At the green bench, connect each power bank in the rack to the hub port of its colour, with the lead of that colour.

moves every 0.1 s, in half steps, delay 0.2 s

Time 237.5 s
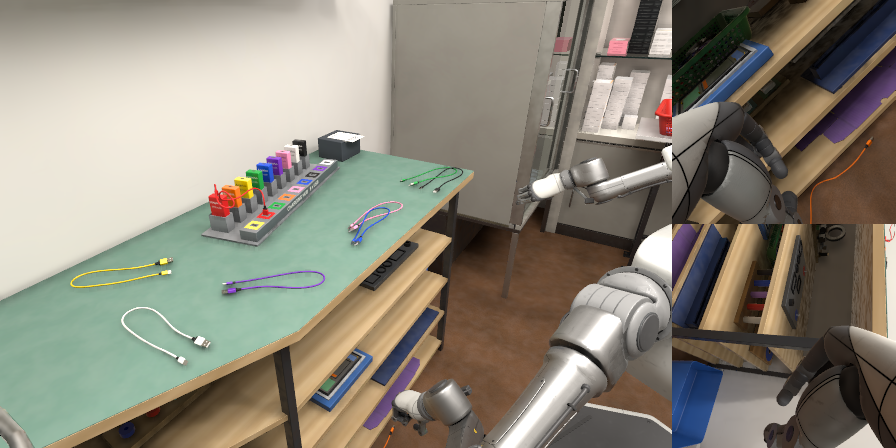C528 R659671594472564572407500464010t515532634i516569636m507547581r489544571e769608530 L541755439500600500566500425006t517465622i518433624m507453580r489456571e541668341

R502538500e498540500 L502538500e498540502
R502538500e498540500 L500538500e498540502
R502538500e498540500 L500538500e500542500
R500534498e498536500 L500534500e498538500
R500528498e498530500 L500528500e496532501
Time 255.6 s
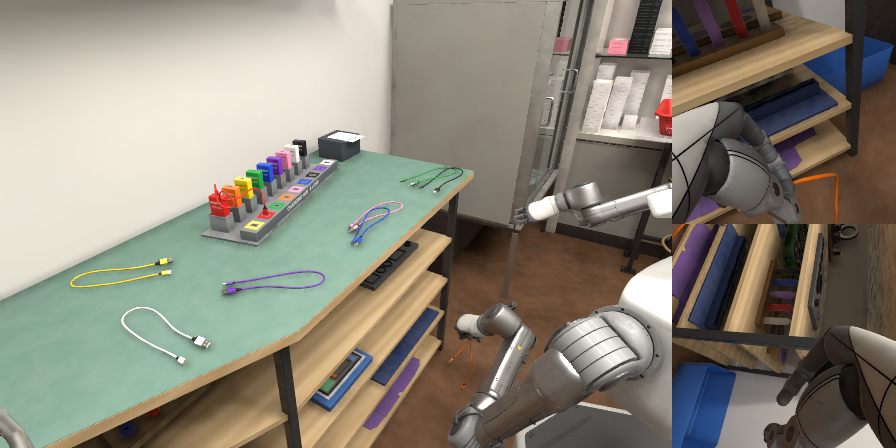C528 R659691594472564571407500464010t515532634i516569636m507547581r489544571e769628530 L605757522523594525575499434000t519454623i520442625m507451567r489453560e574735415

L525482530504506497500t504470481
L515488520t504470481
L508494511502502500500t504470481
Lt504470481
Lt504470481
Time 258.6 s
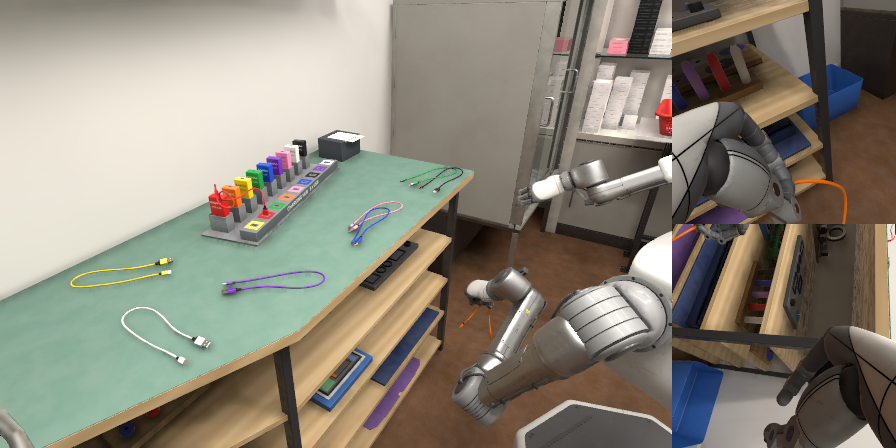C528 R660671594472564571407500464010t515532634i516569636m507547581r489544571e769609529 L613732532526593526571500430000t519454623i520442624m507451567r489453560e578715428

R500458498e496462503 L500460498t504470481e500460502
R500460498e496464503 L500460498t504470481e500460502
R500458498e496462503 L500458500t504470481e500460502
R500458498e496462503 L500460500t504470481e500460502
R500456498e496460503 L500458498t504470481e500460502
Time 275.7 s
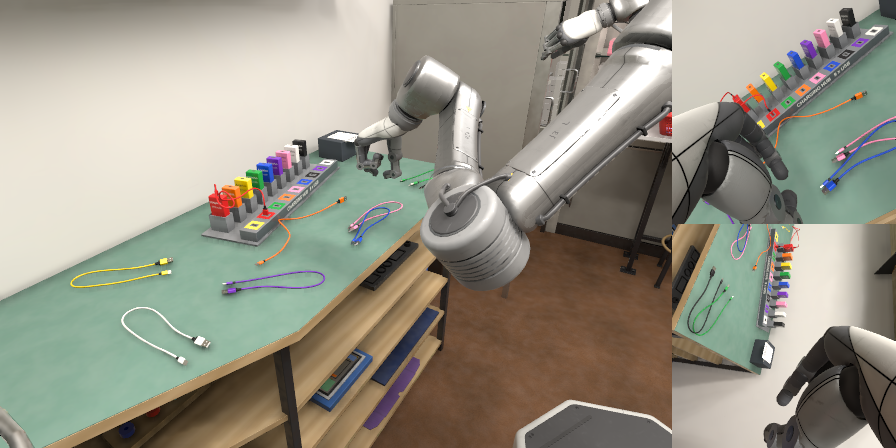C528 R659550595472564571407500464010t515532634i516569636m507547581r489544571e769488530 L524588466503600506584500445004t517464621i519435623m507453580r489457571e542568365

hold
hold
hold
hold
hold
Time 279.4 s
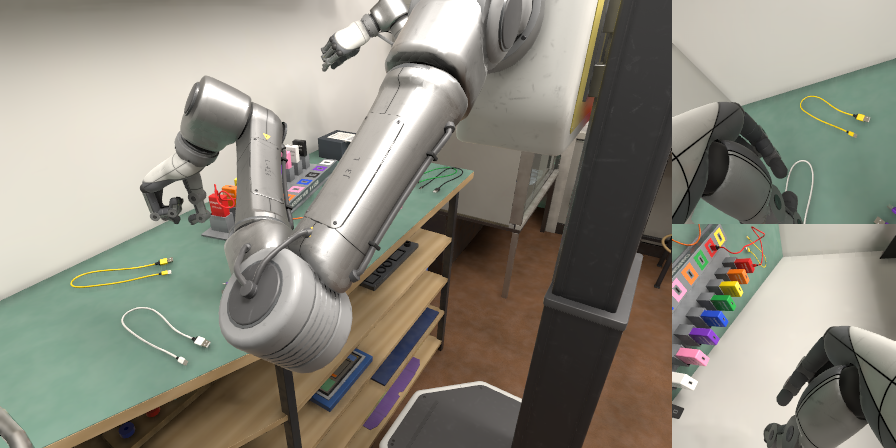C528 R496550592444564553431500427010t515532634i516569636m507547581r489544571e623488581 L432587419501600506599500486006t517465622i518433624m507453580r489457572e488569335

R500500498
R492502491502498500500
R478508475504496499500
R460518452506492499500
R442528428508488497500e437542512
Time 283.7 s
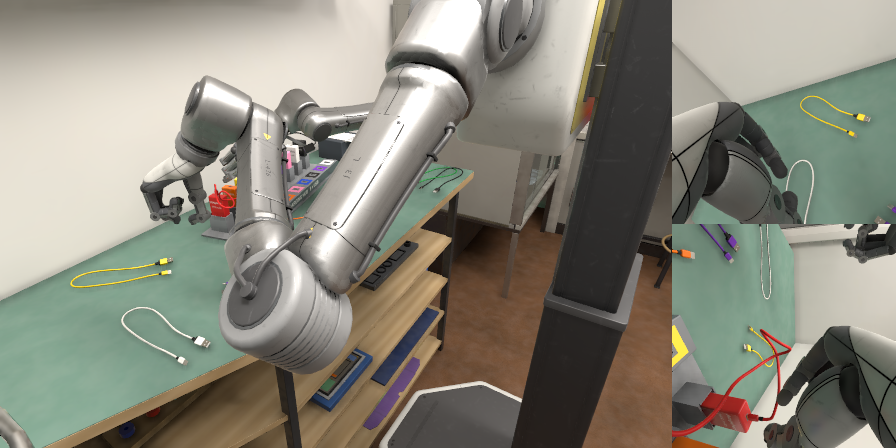C528 R433599500429564530462501408010t515532634i516569636m507547581r489544571e557568541 L432587419501600506599500486006t517465622i518433624m507453580r489457572e488569335

R477516506
R481514507
R485510507
R489506506
R494504503
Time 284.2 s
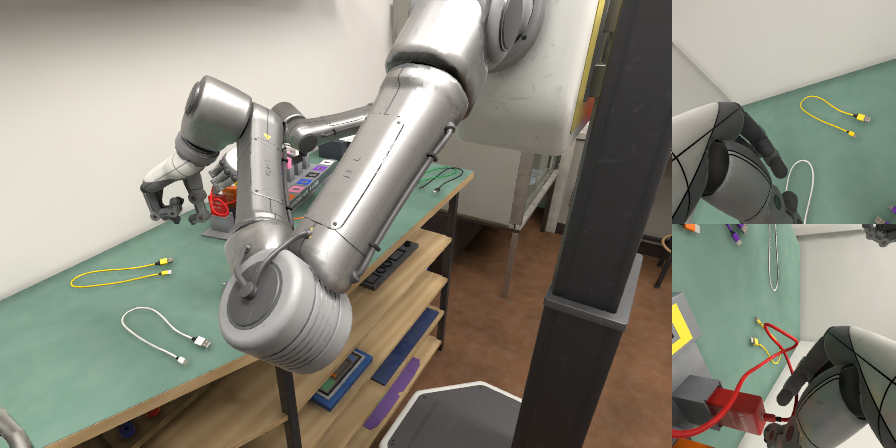C528 R426605500429564529462501408010t515532634i516569636m507547581r489544571e551567537 L432587419501600506599500486006t517465622i518433624m507453580r489457572e488569335

R500502500
hold
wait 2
R502496502
R500496502t500501500i500498500
Rt501504500i501495500
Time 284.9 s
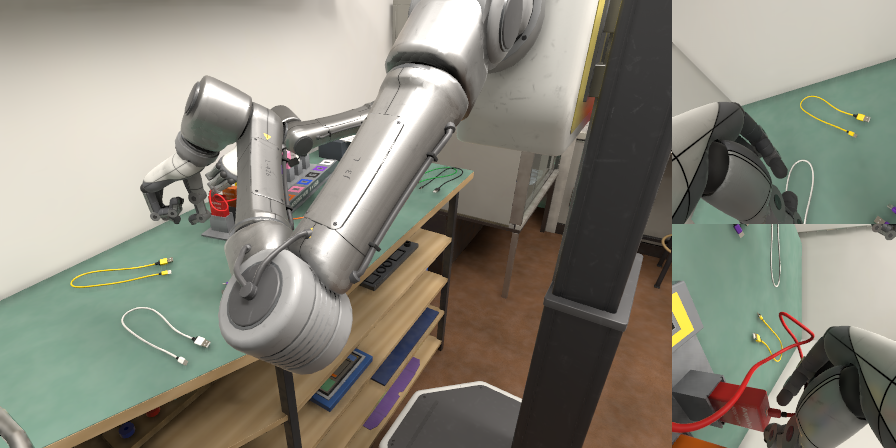C528 R423607501429564529462501408010t515532634i516569636m507547581r489544571e550566536 L432587419501600506599500486006t517465622i518433624m507453580r489457572e488569335

Ri501495500
Ri501494500
Rt500503501i500495500
R504498499498500500500i500495500
Rt500504500i500496500
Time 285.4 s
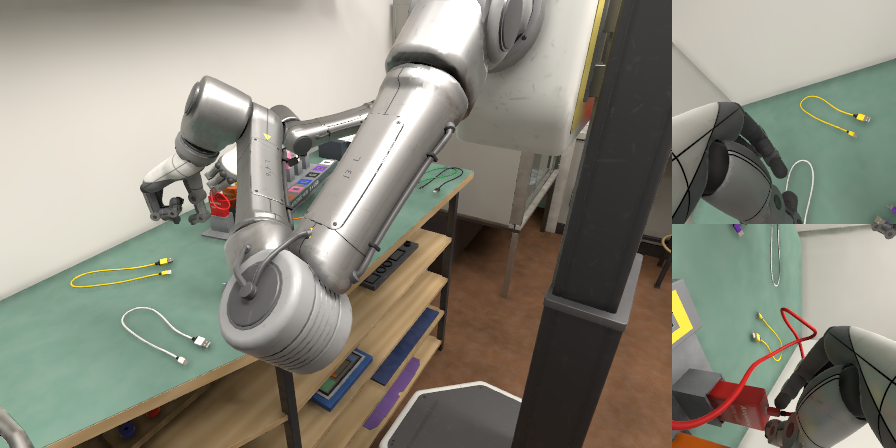C528 R423607501429564529462501408004t516535634i517564636m507547580r489544571e549566536 L432587419501600506599500486006t517465622i518433624m507453580r489457572e488569335

Rt501506500i500500499
Rt501506500
Rt501503500i500501500
Rt501513495i503484495m500500498r500500499
Rt503526488i506470487m500500496r500500497
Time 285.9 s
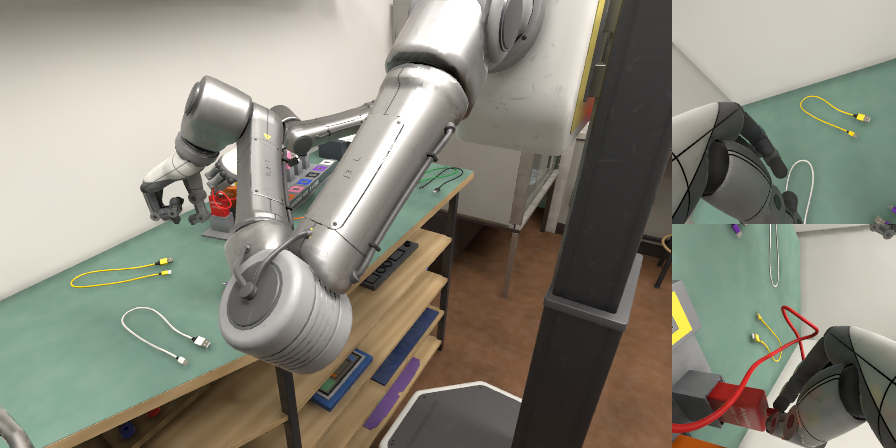C528 R423607501429565529462500408000t517541635i517561635m507547580r489544571e550566536 L432587419501600506599500486006t517465622i518433624m507453580r489457572e488569335

Rt505536480i508460478
Rt505536480i508462478m500500497r500500497
Rt505536480m500500497r500500497
Rt505536480m500500497r500500497
Rt505536481i508462478m500500497r500500497 L504496501
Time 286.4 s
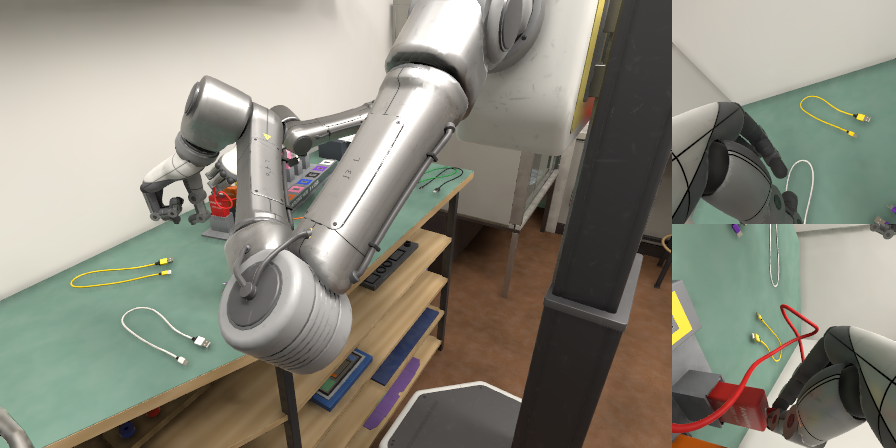C528 R423607501429565529462500408000t517543634i518558636m507547577r489544568e550566536 L432587419501600506599500486006t517465622i518433624m507453580r489457572e488569335

Rt504536481m500500497r500501497
Rt504536480m500500497r500501497
Rt505537480i508461477m500500497r500501497 L502498502
Rt505537480m500500497
R502498502500496498500t505537480m500501497r500501498
R501500504497490492500t505537480
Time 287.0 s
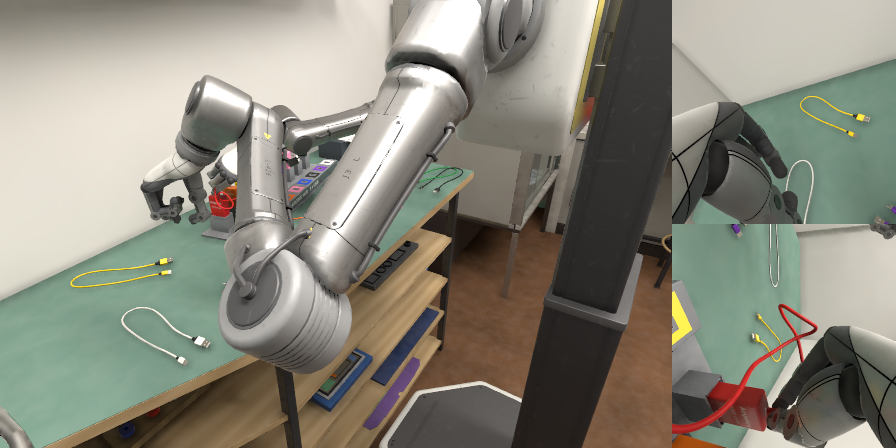C528 R423607501429565529462500407000t517543634i518558636m507547571r489545562e550566536 L432587419501600506599500486006t517465622i518433624m507453580r489457572e488569336

R499504504495490493500t505537480r500502499
R501506504495494495500t505537480
R503510504t505537480
R503514504498498498500t505537480
R503516504496498499500t505537480
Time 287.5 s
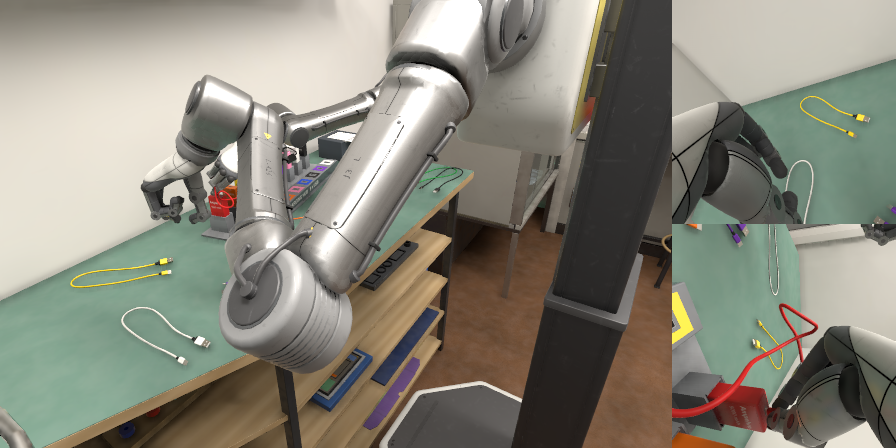C528 R422607501430568523468498405000t517543634i518558636m507549568r489547560e546559540 L432587419501600506599500486006t517465622i518433624m507453580r489457572e488569336

R503518504t505537480
R503520504497500496500t505537480
Rt505537480
Rt505537480
Rt505537480
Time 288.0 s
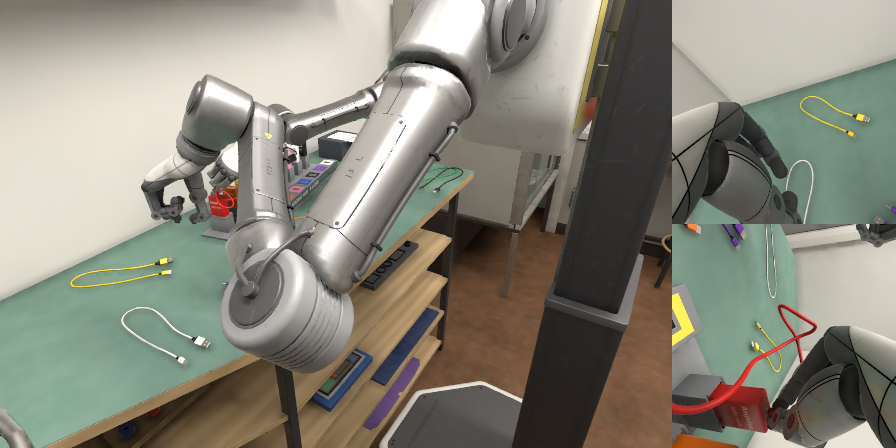C528 R422607502430568520469496405000t517543634i518558636m507549568r489547560e546557541 L432586419501600506599500486006t517465622i518433624m507453580r489457572e488569336

Rt505537480
Rt505537480
Rt505537480
Rt505537480 L498500502
Rt505537480
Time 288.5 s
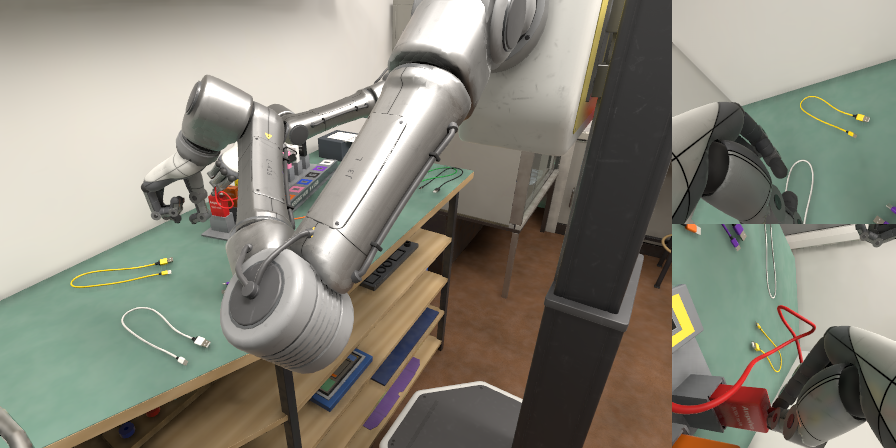C528 R422608502430568520469496405000t517543634i518558636m507549568r489547560e546557541 L432587419501600506599500486006t517465622i518433624m507453580r489457572e487569336

Rt505537480
Rt505537480
Rt505537480
Rt505537480
R502520502t505537480
R502522502t505537480
R502524502t505537480
Rt505537480
R502524502t505537480
Rt505537480
Rt505537480
Rt505537480
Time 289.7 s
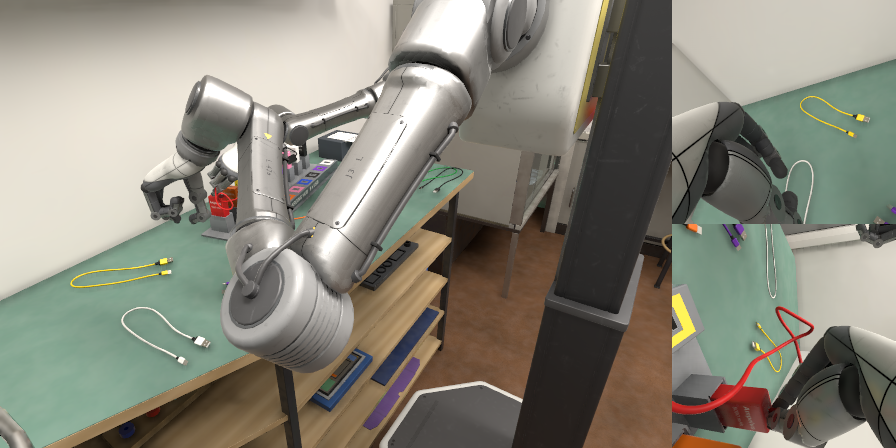C528 R422608502430568520469496405000t517543634i518558636m507549568r489547560e546557541 L432587419501600506599500486006t517465622i518433624m507453580r489457572e487569336

R502522502t505537480
R502514502502500498500t505537480
R502506500504502497500t504536481i508462478
R502502500504504499500t503527487i506471485m500499502r500498503
R504500499504502499500t501512496i502487495m500498507r500499505
R504498499t499497500i499503499m500500507r500497508
Rt499491500i499509499m500500505r500499506
Rt498487500i499513499m500500503r500499505
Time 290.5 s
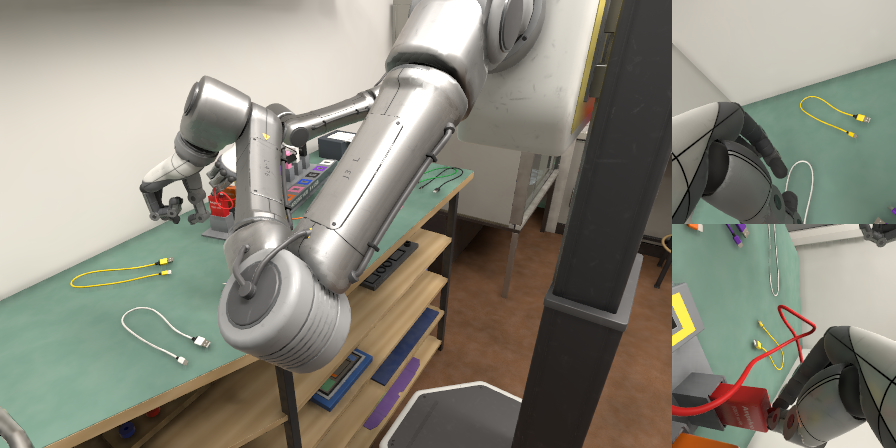C528 R422608502430568522468498405000t517543634i518558636m507548570r489546562e546559541 L432587420501600506599500486006t517465622i518433624m507453580r489457572e487569336

Ri498512499m500500503r500499504
Rt499496500i499510500m500500503
Rm499500503
Rt500501500i499505501m499499503
Rt500501500
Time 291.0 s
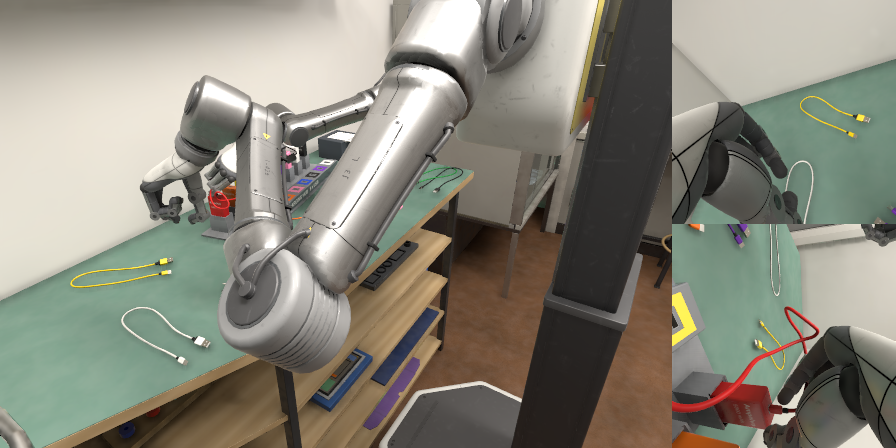C528 R422608502431568523468499405012t515530634i516570634m507548579r489543571e546559540 L432587420501600506599500486006t517465622i518433624m507453580r489457572e487569336

Ri499502501m500499501
Ri499501501m500499500
Ri499500501m500499499
Ri500499500
Ri500498500m500500499 L504498499
Ri500498500m500500499 L506498499
Ri500498500m500500499
Ri500498500
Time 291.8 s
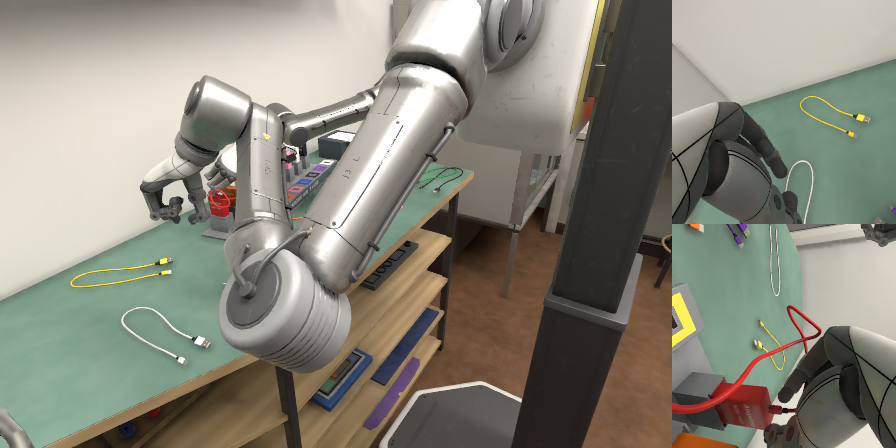C528 R422608502431568523468499405012t515531634i516572636m507546581r489543572e546559540 L432587419501600506599500486006t517465622i518433624m507453580r489457572e488569336

Ri500498499
Ri499498499m500501500
R504498499503504504500i499498500
R505498495505510507500
R505496495506512509500
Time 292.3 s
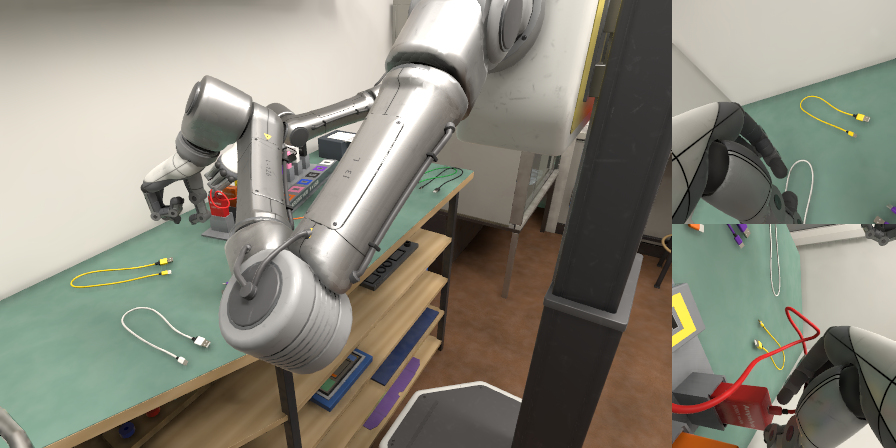C528 R422608502431568523468499405011t515531634i516570635m507546580r489543572e546559540 L432587419501600506599500486006t517465622i518433624m507453580r489457572e488569336

hold
hold
hold
Rt500502500i500495499
Rt501504501i501494500
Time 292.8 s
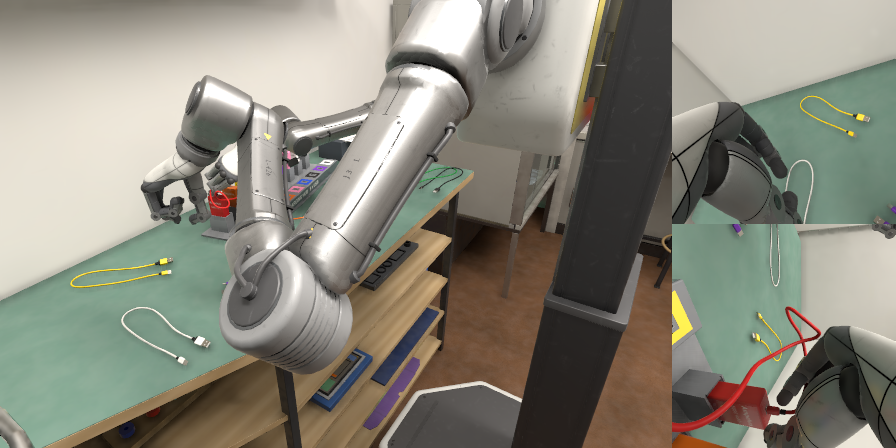C528 R423607501429564529462500408010t515531634i516569636m507547580r489543572e549566536 L432587419501600506599500486006t517465622i518433624m507453580r489457572e488569336

Rt501504500i501494500
Rt501505500i501495500
Rt501505500i501494500
Ri501495500
Rt501504500i500496500
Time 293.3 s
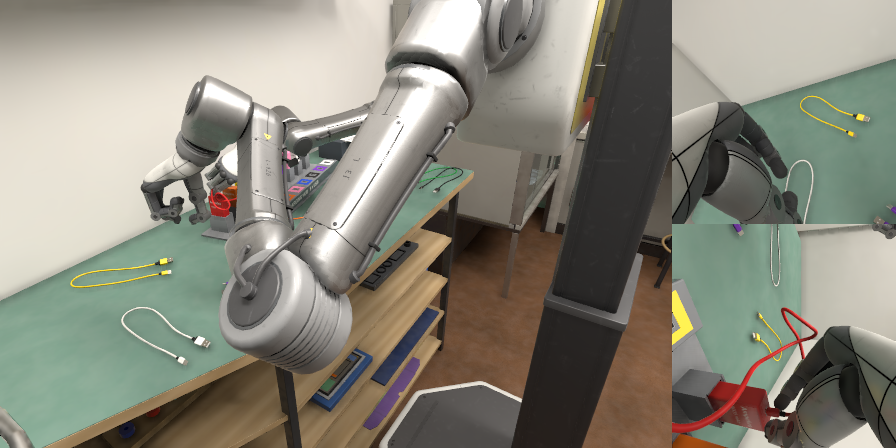C528 R423607501429564530462500408003t516536634i517562636m507547580r489543572e550566536 L432587419501600506599500486006t517465622i518433624m507453580r489457572e488569336

Rt501505500i500500499
Rt500501499i500497499
Rt502515495i503482494m500500498r500501498
Rt503528487i506469485m500500496r500500497
Rt505538480i508461477r500500497
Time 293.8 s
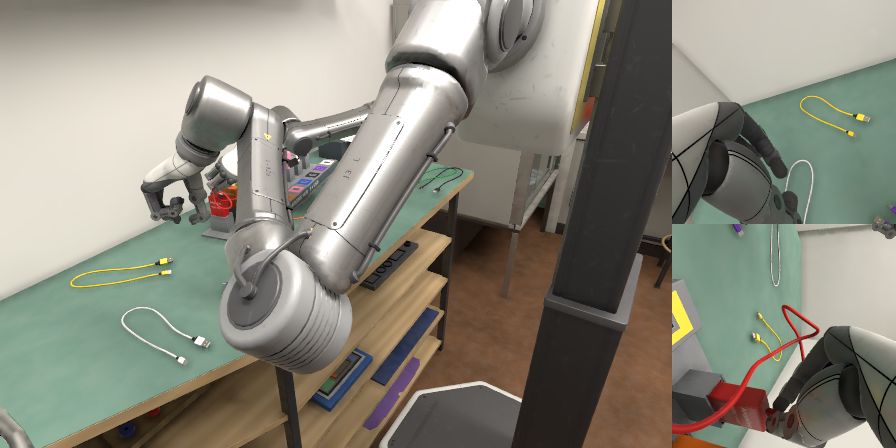C528 R423607501429564529462500408000t517540635i518560636m507547580r489543572e550566536 L432587419501600506599500486006t517465622i518433624m507453580r489457572e488569336

Rt505538480i508462477m500500497r500500497
Rt505538480m500500497r500500497
R502500502497494496500t505538480m500500497r500500497
R501502504494488491500t505538480i508462477m500500497r500500497
R501504506495490493500t505538480m500500497r500501497
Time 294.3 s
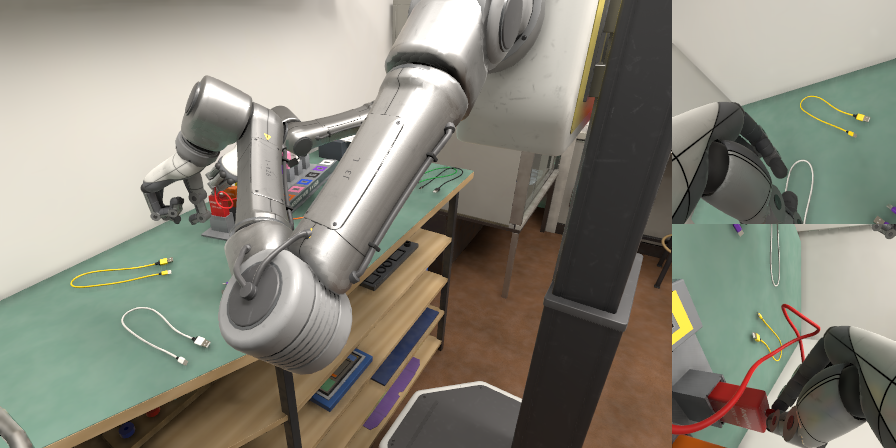C528 R423607501429564529462500408000t517541634i518556636m507547576r489544568e550566536 L432587419501600506599500486006t517465622i518433624m507453580r489457572e488569336

R503508506495496497500t505538480m500500497r500501497
R503510506497498496500t505537480m500500497r500501497
R503514504497498496500t505537480m500500497r500501498
R503516504t505537480m500501498
R503518506498500498500t505537480m500501498r500502499
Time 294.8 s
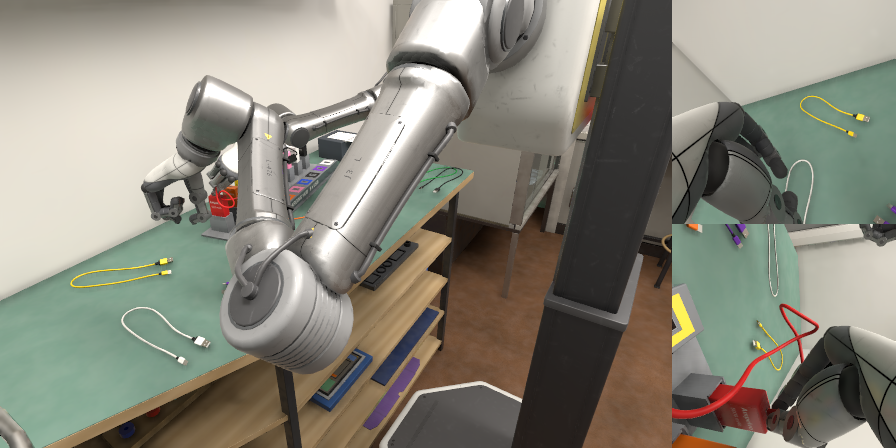C528 R422607501430568522468498405000t517542634i518557636m507547570r489545562e546558541 L432587419501600506599500486006t517465622i518433624m507453580r489457572e488569336

Rt505537481
R503518504t505537481
R503518504499500496500t505537481
Rt505537481 L500498502
Rt505537481
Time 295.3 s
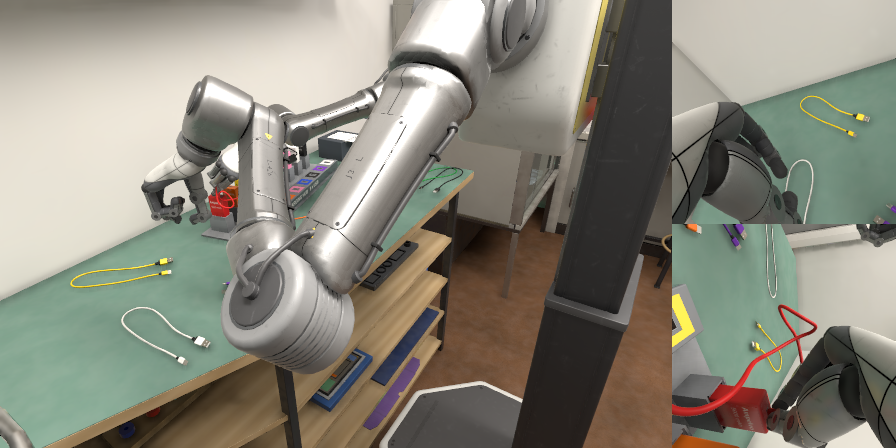C528 R422608502430568521469496405000t517542634i518557636m507549568r489547560e546557541 L433587419501600506599500486006t517465622i518433624m507453580r489457572e488569336

Rt505537481
Rt505537481
Rt505537481
Rt505537481 L498498502
Rt505537481
Rt505537481
Rt505537481
Rt505537481
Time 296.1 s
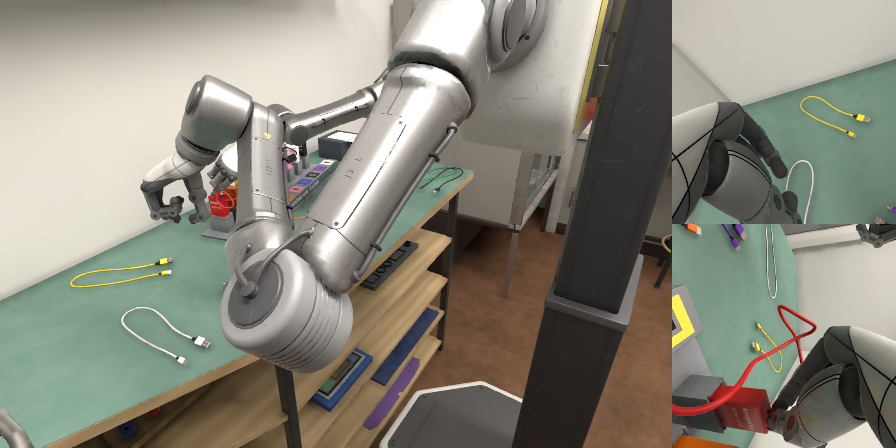C528 R422608502430568520469496405000t517542634i518557636m507549568r489547560e546557541 L432586419501600506599500486006t517465622i518433624m507453580r489457572e487569336

R502516502t505537481 L500500502
R502508502504502499500t505537481
R504504501t505537481
R502506502t505537481
R504510501500502500500t505537480
R507514503497504505500t505537480
R505516503496502503500t505537481
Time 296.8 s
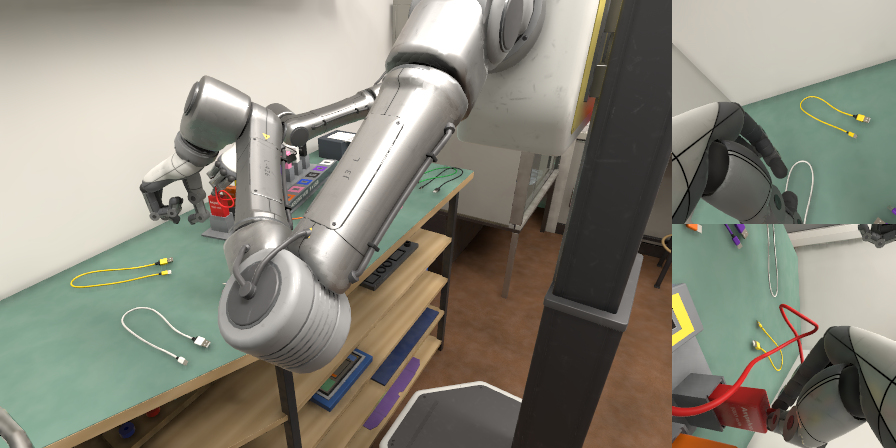C528 R422607502430568522468498405000t517542634i518557636m507549568r489547560e546558541 L432587420501600506599500486006t517465622i518433624m507453580r489457572e487569336

R501518504498496490500t505537481
R499520504500492486500t505537480
R501524504499498494500t505537480
R505526503498504500500t505537480
R505526503498504500500t505537481
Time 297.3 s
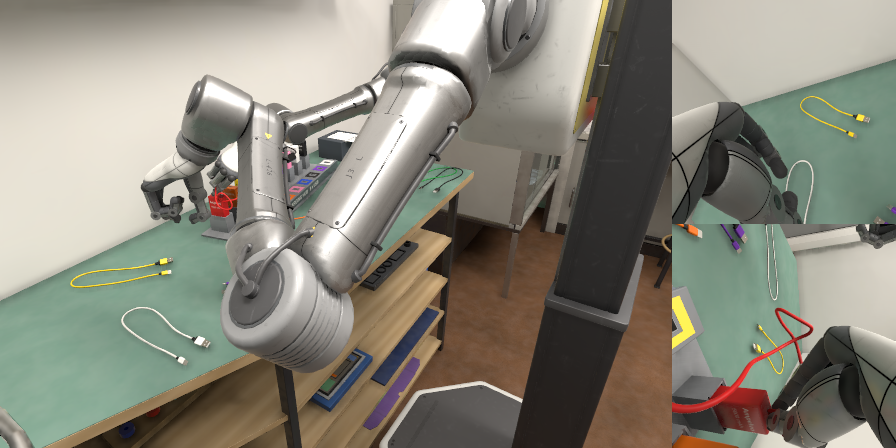C528 R422608501431570519470497405000t517542634i518557636m507549568r489547560e544555542 L432587419501600506599500486006t517465622i518433624m507453580r489457572e487569336

R503524504t505537481
Rt505537481
R503524504t505537481
R503520504t505537481
R502512502504502497500t505537481
R502506502506502499500t504535482i508463479
R502502502506502499500t502523490i504477488m500500502r500498503
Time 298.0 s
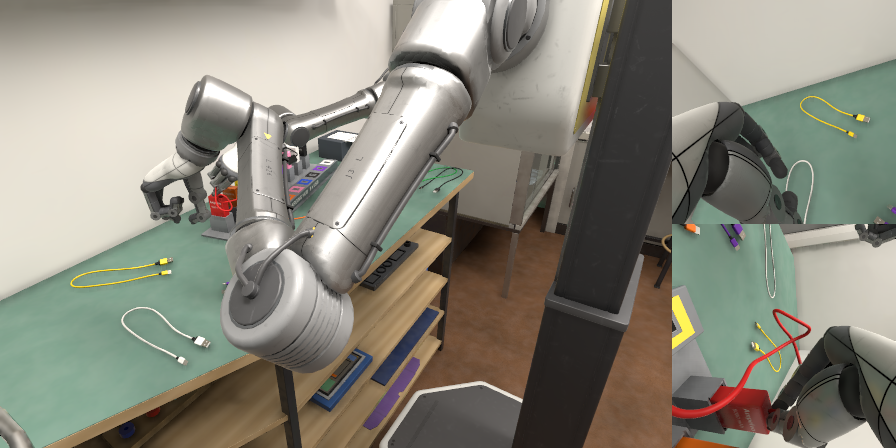C528 R422608502430568520468495405000t517542634i518557636m507549568r489547560e546557541 L432587419501600506599500486006t517465622i518433624m507453580r489457572e487569336

R502498502t500507498i501494497m500500506r500499505
Rt499495501i499506500m500497510r500497508
Rt499490500i498510499m500498510r500498508
Rt498487500i498513499m500499506
R504498497t499492500i498512499m500501504
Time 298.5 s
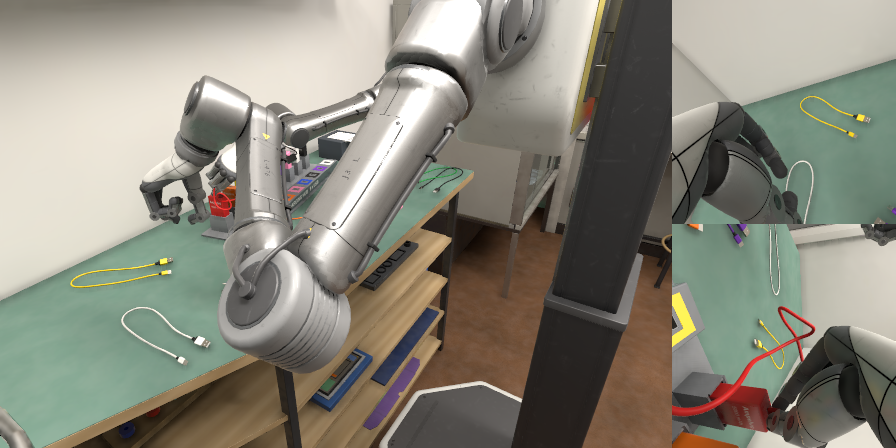C528 R422608502431568523467499406000t517541634i518560636m507548574r489545566e546559541 L432587420501600506599500486006t517465622i518433624m507453580r489457572e487569336

Rt499497501i498510500
Rt500501500
hold
Ri499504501m499499499
hold
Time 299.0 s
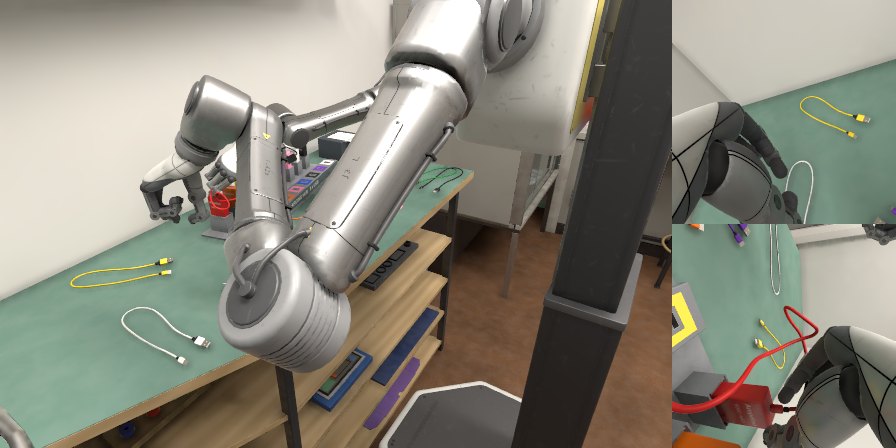C528 R422608502431568524467499406013t515531635i516572634m507548583r489543571e547559541 L432587420501600506599500486006t517465622i518433624m507453580r489457572e487569336

Ri499503501m499499498
Ri499502501
Ri499501501m500499498
Rm500499498 L506498499
Ri500501500
Ri500501500
Ri499500500
Ri499500500
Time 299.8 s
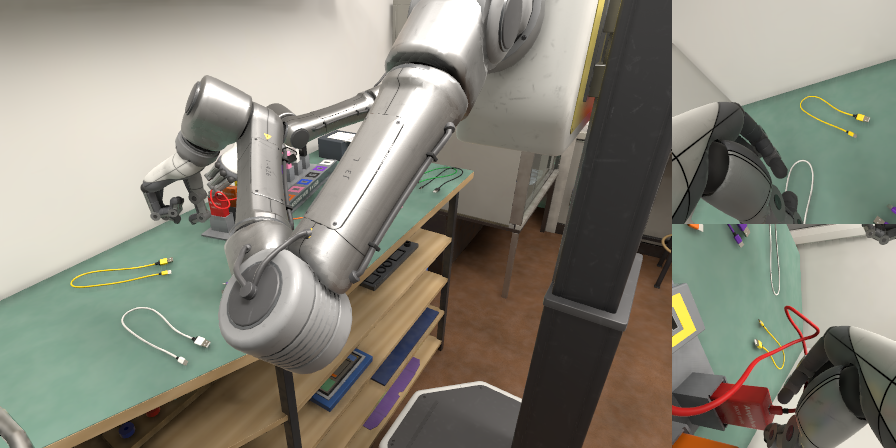C528 R422608502431568523467499406011t515532634i516571636m507547580r489543571e546559540 L432587419501600506599500486006t517465622i518433624m507453580r489457572e488569336

hold
R508494499m500500499
R516488497
R527480493
R537470490
R544460495m500500501
R547450502i500499500
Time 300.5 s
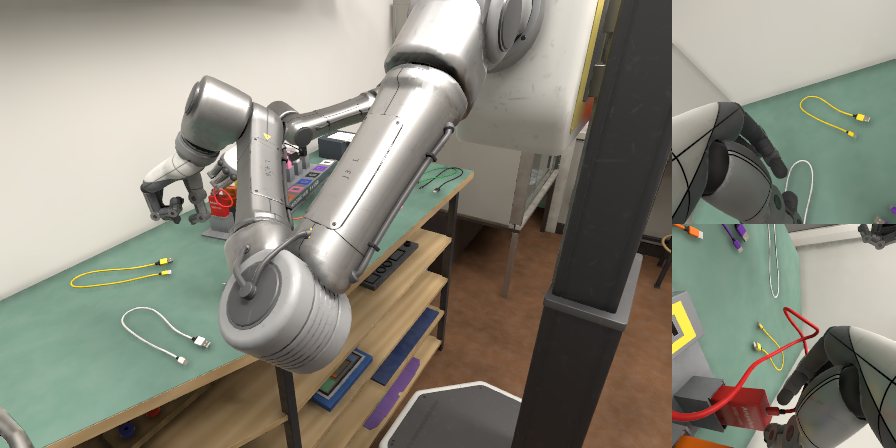C528 R425606501431568523467499406010t515532634i516570636m507547579r489543571e549560542 L432587420501600506599500486006t517465622i518433624m507453580r489457572e488569336

R551436514
R550430522
R540440522
R529458518
R516476510
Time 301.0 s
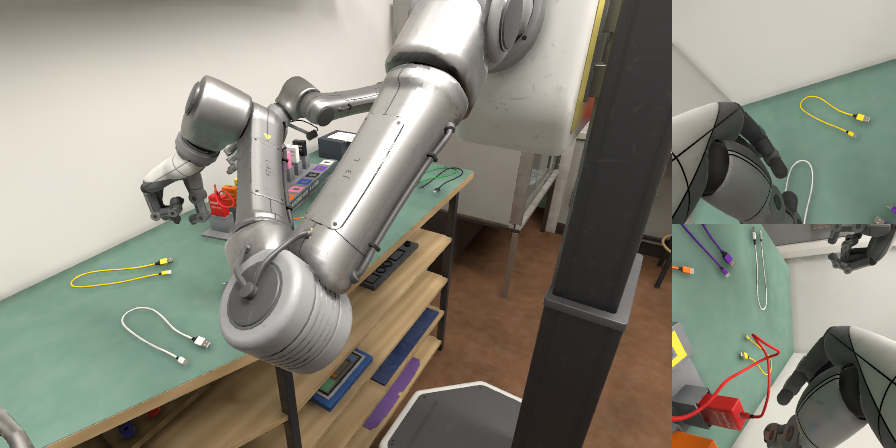C528 R438591502430568524467499406010t515532634i516570636m507547580r489543571e558558552 L432587419501600506599500486006t517465622i518433624m507453580r489457572e488569336

hold
hold
hold
R510496511500502500500 L508500509500502500500
R518492523500504502500 L513502520500506500500
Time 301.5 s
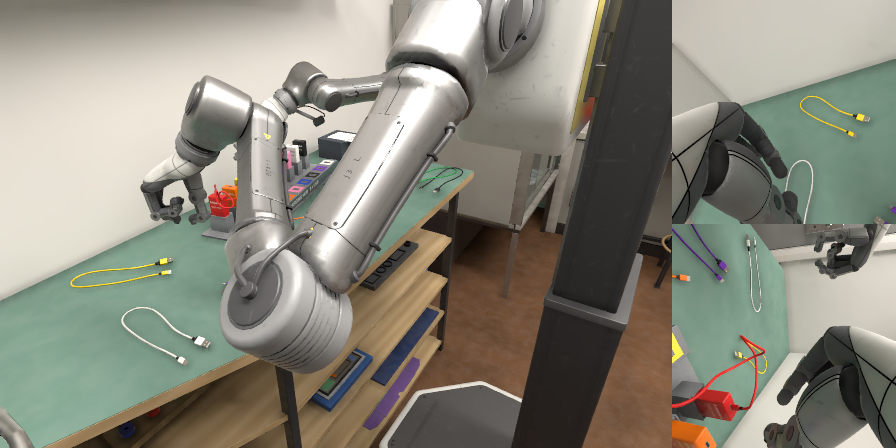C528 R441585505431568523467499406010t515532634i516570636m507547580r489543571e561555556 L432587419501600506599500486006t517465622i518433624m507453580r489457572e488569336

R529490542500508502500 L520506537500510502500
R540488558502512502500 L525510551498512502500
R550484571502514502500 L533514566498516500500
R554482582500518502500e566504530 L539518579500520500500
R557480586500518502500e567502527 L541520587500522500500
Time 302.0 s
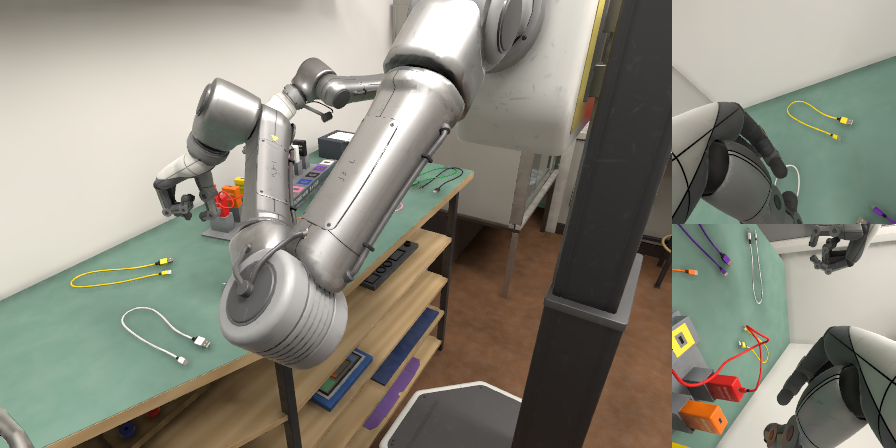C528 R447583513432567528462499408010t515532634i516570636m507547580r489543571e568556560 L436589427501600506598500480006t517465622i518433624m507453580r489457572e486571340

R556480584502518502500 L543520588498524500500
R556482584502518502500 L543520588498524502500
R556482584502518502500 L543522588500524502500
R556480584502518502500 L543520590500524500500e485516567
R554480584502518502500 L543520590500524500500e485512567
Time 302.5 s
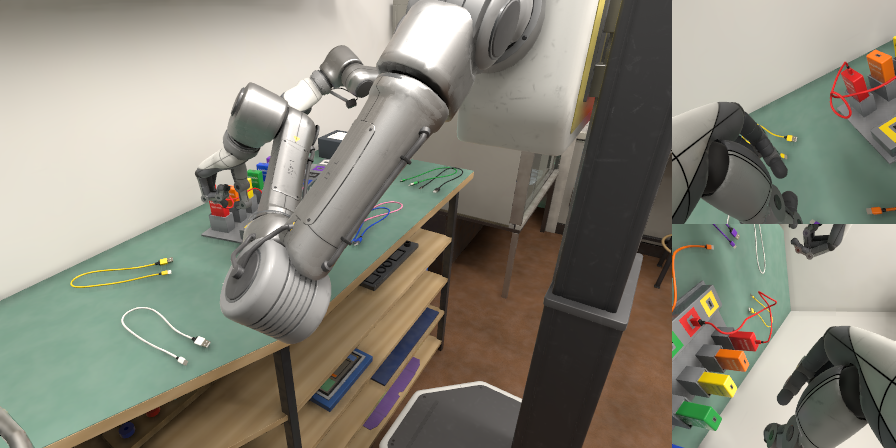C528 R462579537436566540447500415010t515532634i516570636m507547580r489543571e587555568 L446595450501600503592500460006t517465622i518433624m507453580r489457572e481578356

R549484575502516502500 L543522588500524500500e489514569
R541486562502514500500 L543522588500524500500e493514570
R529490544500510500500 L541520587500522500500e495510570
R519492527500506502500 L541520587500522502500e495506570
R510496511502504500500 L541520587502524502500
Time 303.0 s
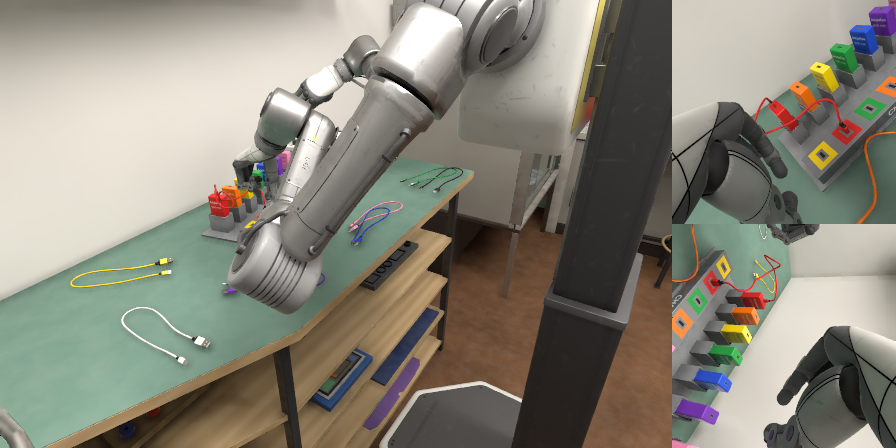C528 R476574559442565550435500424010t515532634i516570636m507547580r489543571e604550573 L458601475501600502580500440006t517465622i518433624m507453580r489457572e478582376

L541522587502524500500
L541522587500522500500
L540522585500522500500
L539526579500522500500
L533534567500518500500e504496552
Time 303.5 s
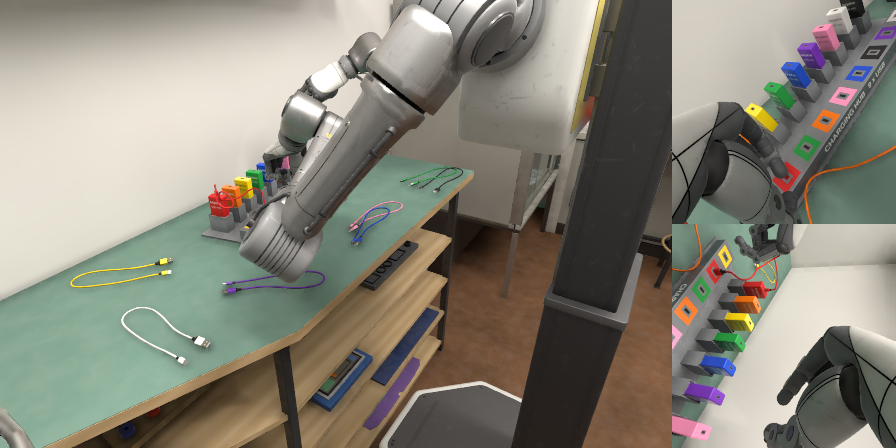C528 R478573563444564552432500427010t515532634i516570636m507547580r489543571e607549574 L469608500500600500565500424006t517465622i518433624m507453580r489457572e478584396

L525542551502514500500
L518546536502510500500
L511546518502506500500
L503542508
L500534500
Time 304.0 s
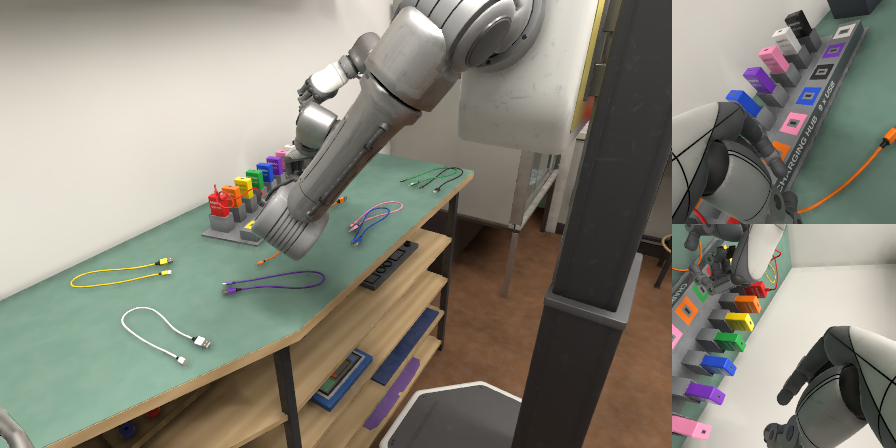C528 R479573563444564552432500427010t515532634i516570636m507547580r489543571e607549574 L477617517500600499552499415006t517465622i518433624m507453580r489457572e481583409

L502522498
L501510496
hold
L500498498
hold
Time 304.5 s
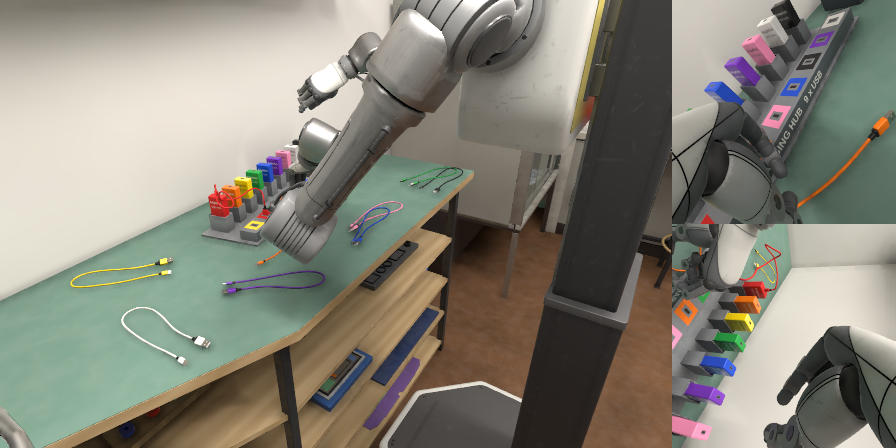C528 R479573563444564552432500427010t515532634i516570636m507547580r489543571e607549574 L478626519500600500551500414006t517465622i518433624m507453580r489457572e484586409

hold
hold
R499498496 L499498496
R499498494 L497498494
R499498494
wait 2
L502508498
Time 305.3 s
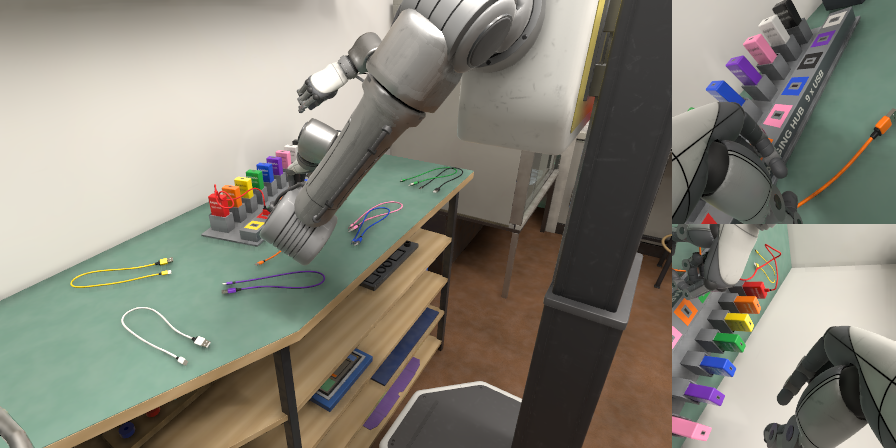C528 R478573563444564552432500427010t515532634i516570636m507547580r489543571e607550573 L478626518500600500551500414006t517465622i518433624m507453580r489457572e483586409

L502520498500496500500
L500530498500492500500
L499536496500492500500
L501532496
L502524498
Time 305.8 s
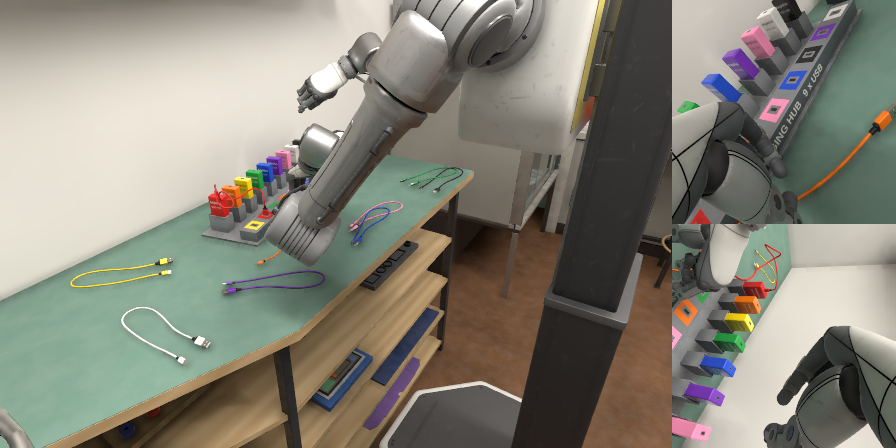C528 R478573563444564552432500427010t515532634i516570636m507547580r489543571e607550573 L478629519500600500553500415006t517465622i518433624m507453580r489457572e486587409

L500518498e500500502
L500512498e496498503
hold
hold
hold
